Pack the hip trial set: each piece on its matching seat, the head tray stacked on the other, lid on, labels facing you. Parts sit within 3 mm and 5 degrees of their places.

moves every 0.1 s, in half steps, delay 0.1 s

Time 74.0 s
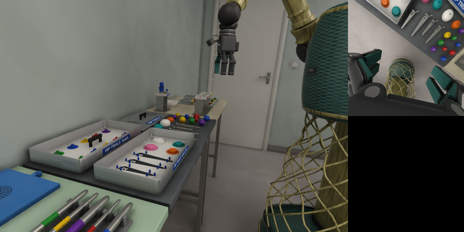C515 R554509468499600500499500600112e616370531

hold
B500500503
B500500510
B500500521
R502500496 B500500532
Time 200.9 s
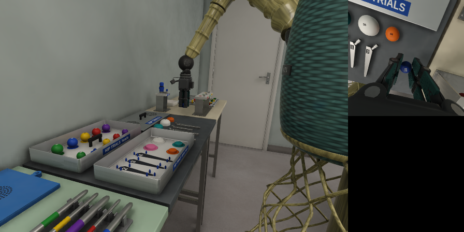C515 R514555535500600500532500595025e573394534

R441498407500500500500e425492448
R439500406e427496444
R437500405e430498444
R439500406e434500443
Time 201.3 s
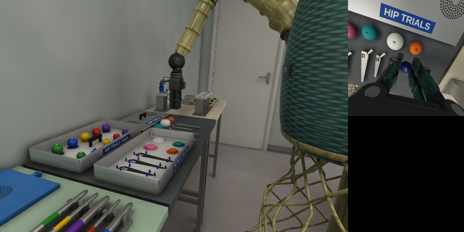C515 R501555516500600501532499595025e557392521

R441498407e437500443
R441500407e440504444
R438500408
R438500408
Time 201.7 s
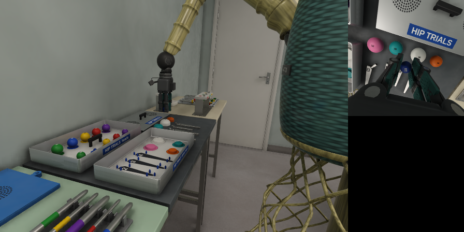C515 R488555495500600501532499595025e543392508

R440498409
R440498409e451510445
R440500409e455514447
R440500409e456516445
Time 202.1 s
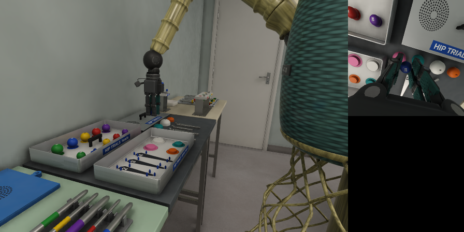C515 R475555476500600501532499595025e532395494

R440500409e456516443
R438498408e459516442
R441500407e459520442
R440500409e461522443
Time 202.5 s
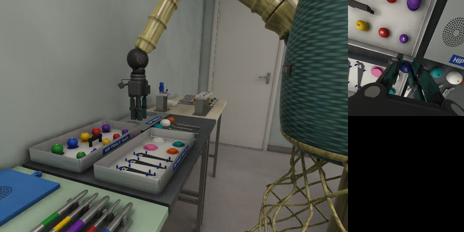C515 R464555458501600500532499595025e524397485

R440500409e464524442
R438498408e465526443
R440500409e466528441
R441502411e467530444
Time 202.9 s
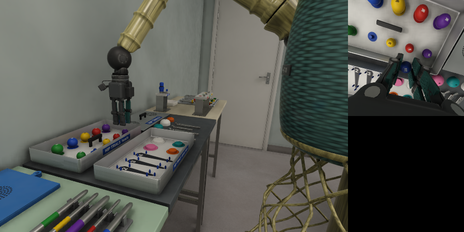C515 R449555436500600500532500595025e514404469

R447506416e468534447
R453510428e473532451
R462516441e475534459
R474520458e479530470
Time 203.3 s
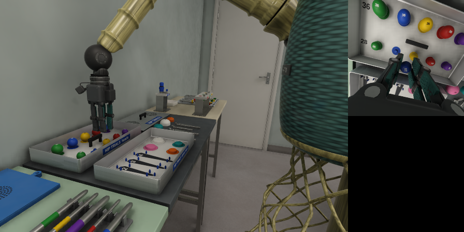C515 R438557419501600500532500595025e508412458

R484522474e485524481
R493518488
R497512496
hold
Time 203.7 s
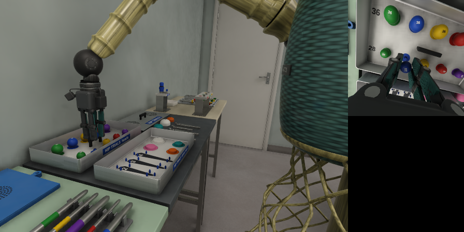C515 R435561414500600500532500595025e506416455

hold
hold
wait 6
R500510500
R500522500
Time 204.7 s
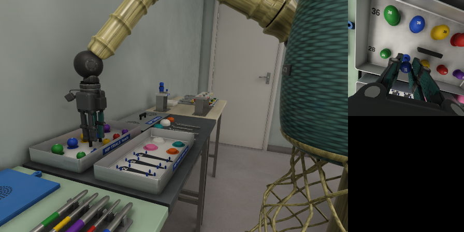C515 R435562414500600500532500595025e506416455

R500536500
R500542500
R502536501
R500524500
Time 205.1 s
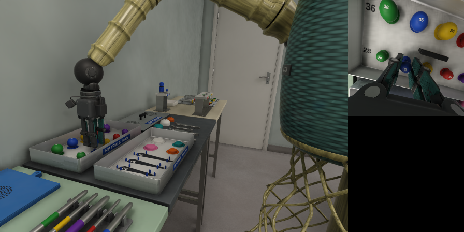C515 R435569414500600500532500595025e503420454

R500516500
R500512500
hold
hold
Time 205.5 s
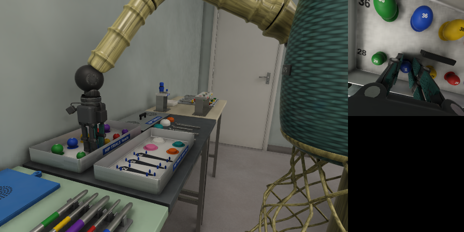C515 R434573414500600500532500595025e502423453

hold
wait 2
R500500500500500500508
hold
hold
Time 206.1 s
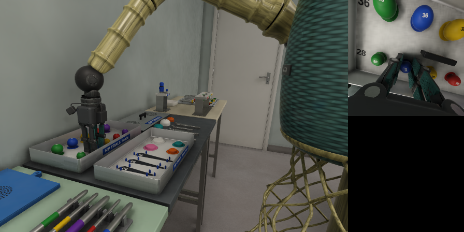C515 R434573414500600500532500595031e502423453

hold
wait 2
R502488501
R502472501
R502446501e516466512
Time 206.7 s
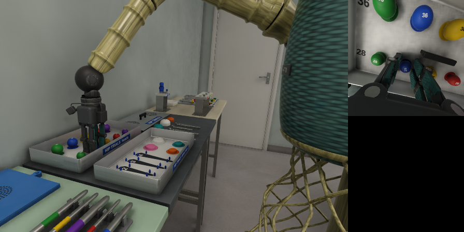C515 R435571414500600500532500595033e503421453

R507432504e524452519
R532436525e533440527
R560454545e540436537
R577472562e540442542
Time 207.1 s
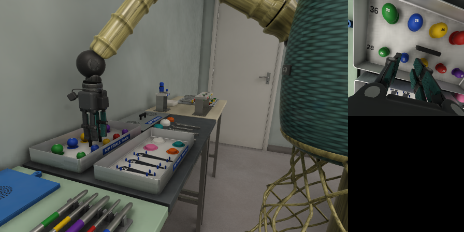C515 R437560416500600500532500595033e507412457

R581488566e538450541
R584498565e534458539
R582500564e533460536
R582498564e534462535
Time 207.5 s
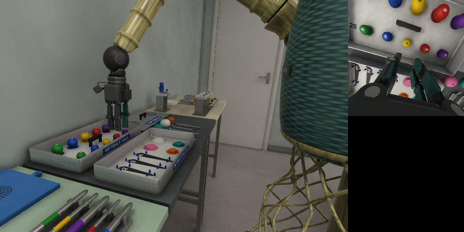C515 R454556430499600500532500595033e516401465

R584500565501502498500e535466533
R583500567e534466530
R583500567e535468528
R584498565e533470527
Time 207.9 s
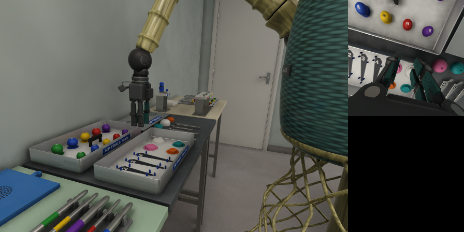C515 R474556446500600500533501595033e525391474

R582498564e534472526
R582500564e532474525
R582502564e531478524
R582500564e530478521
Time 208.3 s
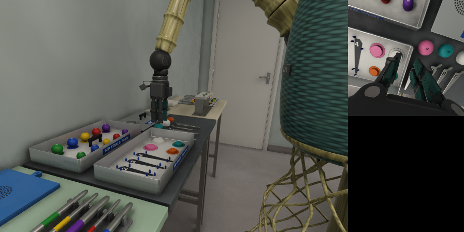C515 R490556458500600500533501594033e531387478

R580502564e527482518
R574508558e516488512
R566514552e506496505
R548520539503502499500e491506496
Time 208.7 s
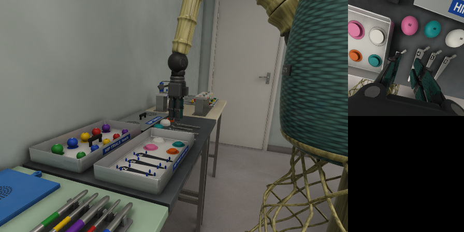C515 R507557472500600499533501595033e537383482

R532524525e481514489
R516520512e480514486
R507514504e486510489
R502506501500500500500e492506494
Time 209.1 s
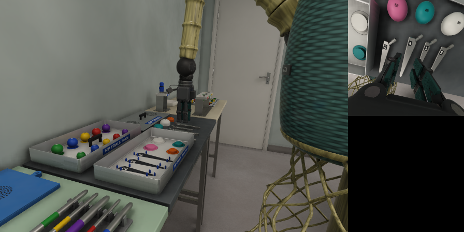C515 R515562478500600500533500594033e533385481

hold
R498500499
hold
hold
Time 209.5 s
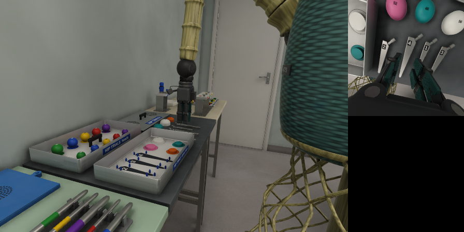C515 R515562478500600500533500594033e533386481

hold
R501510498
R503524499
R502540501
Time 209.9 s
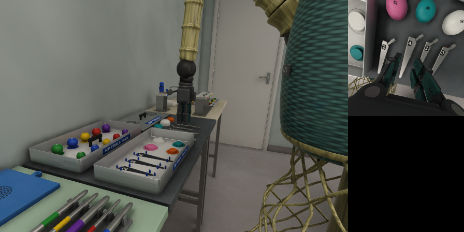C515 R515564478500600500533500594033e532386480

R498548499
R498544499
R500534500
R503520499
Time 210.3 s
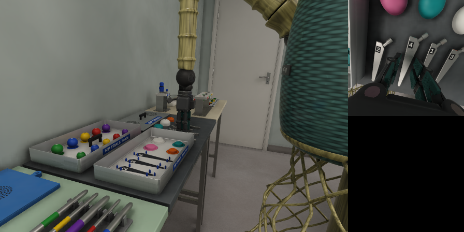C515 R515573478500600500533500594033e523395474

R503512499
hold
hold
hold
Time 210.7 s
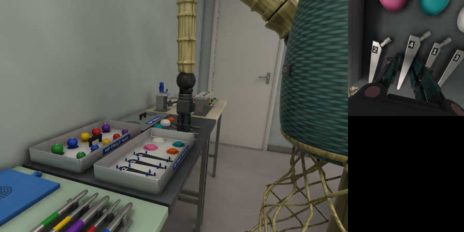C515 R515576478500600500533500594033e519398472

R500498500500502500483
hold
R498500499500500500500
hold
hold
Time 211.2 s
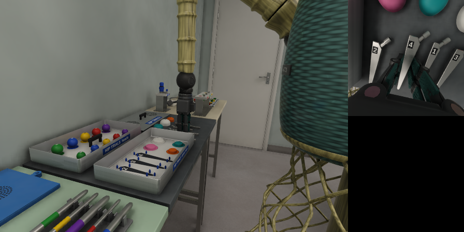C515 R515576478500600500534500594022e520398472

hold
R500488500
R500472500
R501448498
R499426493
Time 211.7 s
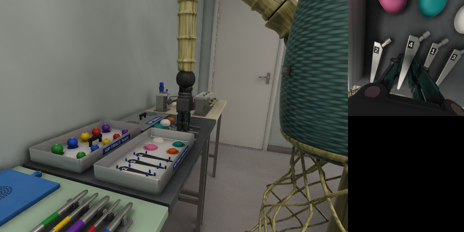C515 R515573478500600500534500594022e522395474

R489422468
R475432441
R466456419
R461478407e495490455
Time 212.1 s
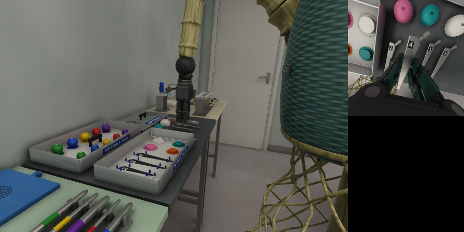C515 R512557470500600500534500594022e535381474

R459494402500502500500e480502446
R459498402e477508442
R460500400e477510438
R460498400e480510441
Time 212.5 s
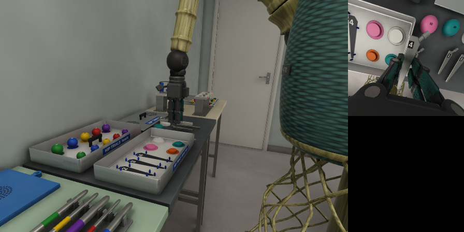C515 R503556449500600501535499594022e531382461

R458498399e479512443
R459500402e481514444
R461502407497502501500
R464506414
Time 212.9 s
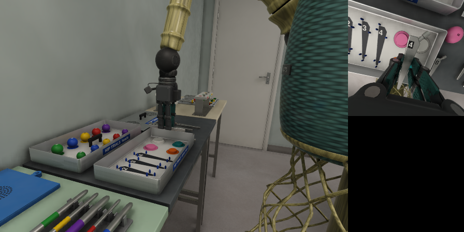C515 R494556428500600501535499594022e526385449

R469510427
R474516439
R483518458
R490520475
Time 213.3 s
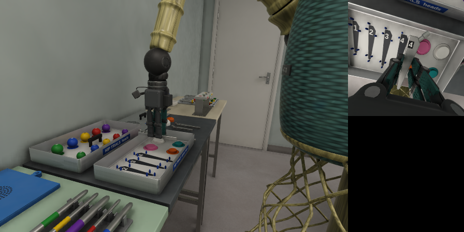C515 R488559413500600500536500593022e522389440

R495516488
R497510496
hold
hold
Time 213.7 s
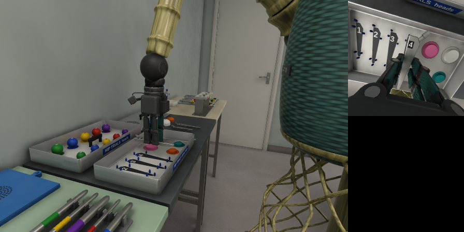C515 R487562410500600500536500593022e520392438

hold
hold
hold
R503510499
R503524499502502501500
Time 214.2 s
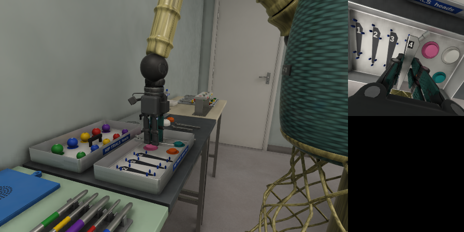C515 R487562411500600500536500593022e520392438

R501540498
R499546497
R501540498
R500528500
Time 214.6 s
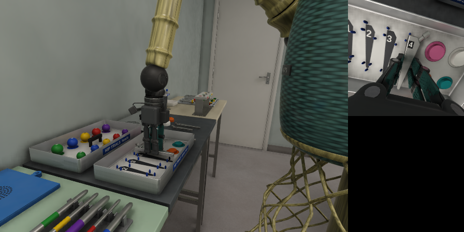C515 R487571410500600500536500593022e516397432

R502518501
R500510500
R500506500
hold
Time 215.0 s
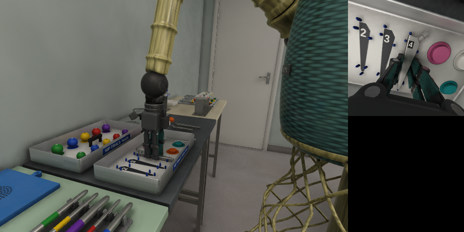C515 R487575410500600500537500593022e514401430

hold
hold
hold
R500502500500500500510
R500502500500500500504
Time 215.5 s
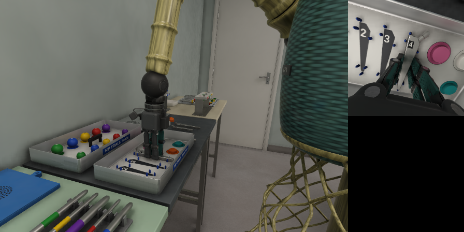C515 R487575410499600501536500593022e514401429

hold
hold
hold
hold
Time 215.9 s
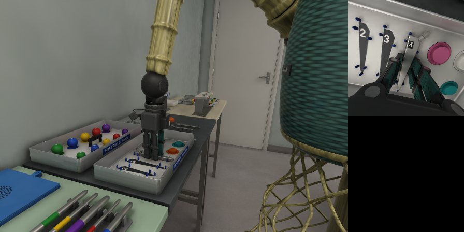C515 R487575410499600500537500593026e514401429

R501488498
R501472498e510480525
R500448500e524462538
R504430506e534448543
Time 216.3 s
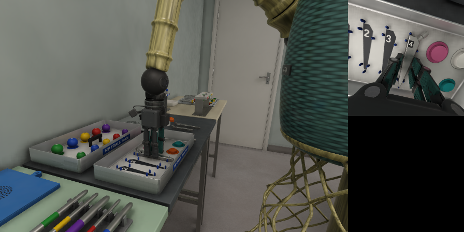C515 R487569410499600501537500593026e517397433

R518428531e542442551
R534440559499502497500e543444559
R546466580e536460558
R550484589e527472553
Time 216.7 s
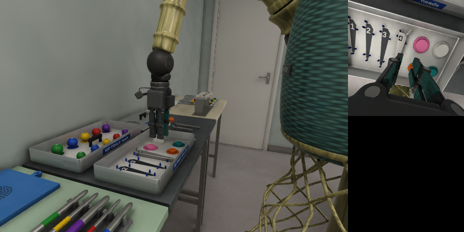C515 R492557419500600500537500593026e524387441

R553494592e523480549
R554498591e517484546
R554502591e517488544
R552504590502502501500e514490540
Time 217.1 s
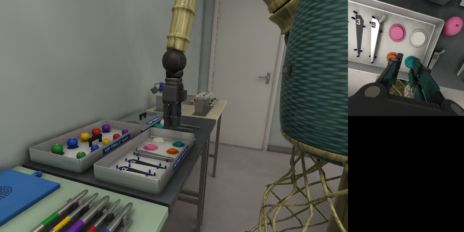C515 R505556441500600500537500593026e530381455

R547508583e508498533
R540514573e499504524
R531520555e490512511
R521524535e483518498
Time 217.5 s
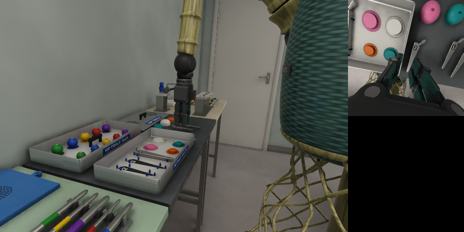C515 R513558455499600500538500593026e531381461

R510520516e481516489
R504514506e486512487
Re494506490
Re498502495
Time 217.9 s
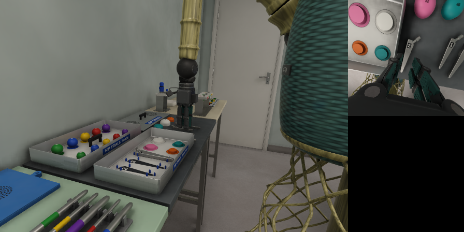C515 R515562459500600500538500593026e528385460

hold
hold
hold
hold
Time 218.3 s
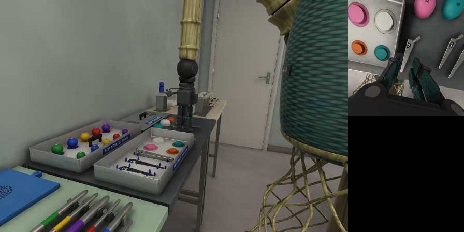C515 R515562459500600500538500593026e528385460

R501510498
R500524496500502500500
R500540496
R501550498
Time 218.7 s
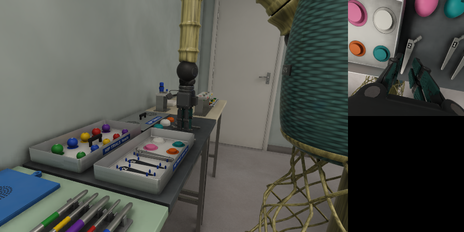C515 R515567458500600500539500592026e523389455

R500544500
R500534500500500500500e473534491
R500522500500500500503e483522498
R501514498500500500503e488514492
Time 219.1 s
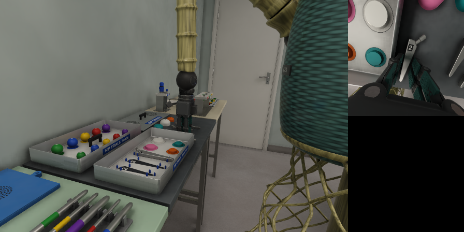C515 R515574459500600500539500592026e517396452

R499506497e495508488
hold
R500502496500500500485
hold
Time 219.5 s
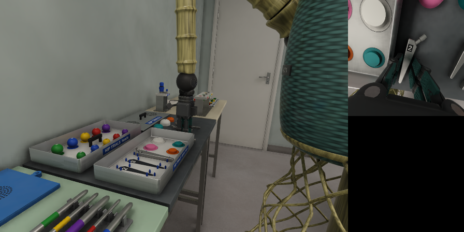C515 R515576459500600499539501592019e516398452

hold
hold
hold
hold
R500486500
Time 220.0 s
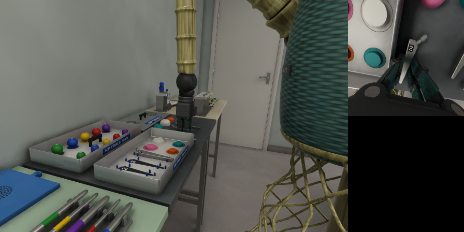C515 R515576458500600500539500592018e516398451

R500470500
R500442500
R497420492
R481422462
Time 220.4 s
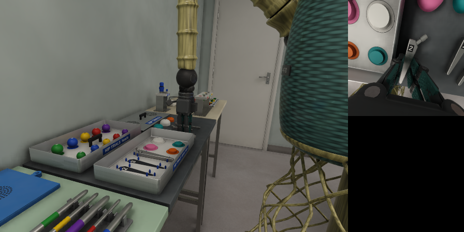C515 R515569459500600500539500592018e521391455

R465438430
R451464409501498498500
R446484400
R447496399e484510455
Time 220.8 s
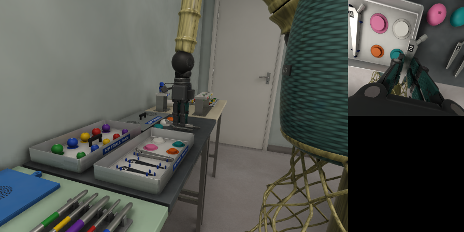C515 R508556446500600500538499592018e531381456

R447498399e480514455
R447500399499498502500e480518455
R445500398e481520453
R445500398e482522455
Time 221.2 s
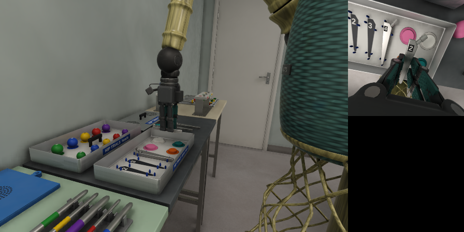C515 R497556424501600501537499593018e527383445

R447500399499498502500
R450502402
R452504407
R457510419
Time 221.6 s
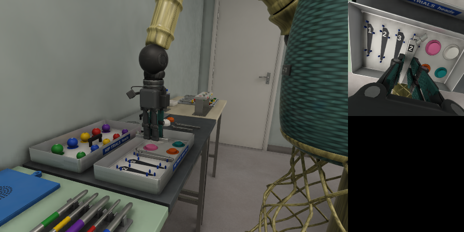C515 R486556403500600501537499593018e523388434

R464514432
R474520452497498501500e479530479
R485522471e482528487
R493518488e488518492
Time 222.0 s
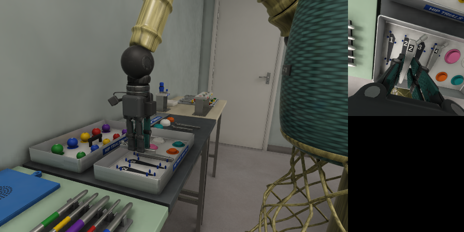C515 R477560387500600500536500593018e518396426

R499510497e495510493
Re499502497
R502500501
hold
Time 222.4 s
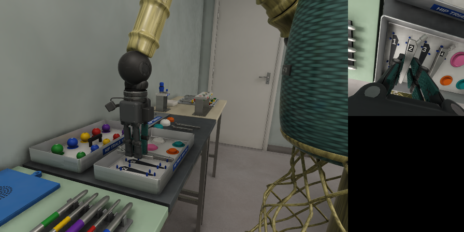C515 R477562386500600500536500593018e517398425

hold
hold
R500510500
R501524503
R501540503
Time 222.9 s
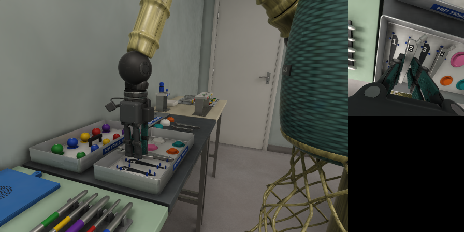C515 R477564386500600500536500593018e516399424

R500548500
R501542498
R500528500
R502518501
